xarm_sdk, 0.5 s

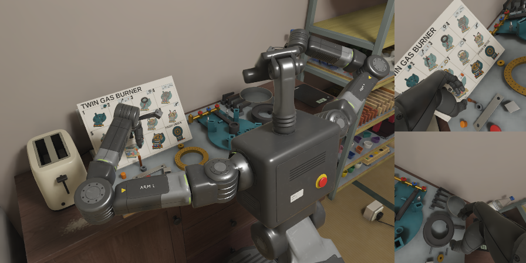R 419 -331 258, 0 0 -100, 97 -26 0, 59, tips 15 10 124, 24 83 125, 6 84 125, -10 41 66, -22 39 60. L 487 300 146, 0 0 -100, -95 33 0, 19, tips 15 -31 123, 23 -65 125, 7 -65 124, -10 -40 65, -21 -40 59. Base. Camera -426 557 847, 71 -40 -59, -53 -85 -5
right.set_servo_cartesian([419.4, -330.9, 258.1, 179.9, 0.1, 75.0])
right.set_gripper_position(519)
right.move_thumb(15.4, 10.0, 124.1)
right.move_index(23.7, 83.5, 125.0)
right.move_middle(6.3, 83.7, 125.4)
right.move_ring(-10.0, 40.5, 65.7)
right.move_little(-21.6, 38.7, 59.6)
left.set_servo_cartesian([487.4, 300.0, 146.3, 179.9, -0.1, -109.1])
left.set_gripper_position(167)
left.move_thumb(15.2, -31.0, 123.2)
left.move_index(23.5, -64.7, 124.8)
left.move_middle(6.6, -64.9, 124.5)
left.move_ring(-10.1, -40.2, 65.4)
left.move_little(-21.4, -39.6, 58.8)
base.move(0.0, 0.0, 0.0)

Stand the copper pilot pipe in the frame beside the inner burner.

right.set_servo_cartesian([419.8, -329.8, 257.8, 179.9, 0.2, 74.9])
right.move_thumb(15.3, 10.2, 124.1)
right.move_index(23.6, 83.5, 125.0)
right.move_middle(6.2, 84.3, 125.2)
right.move_ring(-10.0, 40.6, 65.4)
right.move_little(-21.3, 38.6, 59.6)
left.set_servo_cartesian([498.8, 309.3, 115.6, 180.0, 0.3, -109.6])
left.set_gripper_position(228)
left.move_thumb(14.9, -26.6, 124.3)
left.move_index(23.6, -67.4, 125.4)
left.move_middle(6.7, -67.5, 125.3)
left.move_ring(-10.2, -40.3, 66.3)
left.move_little(-21.3, -39.5, 59.7)
base.move(-0.1, 0.1, 0.0)
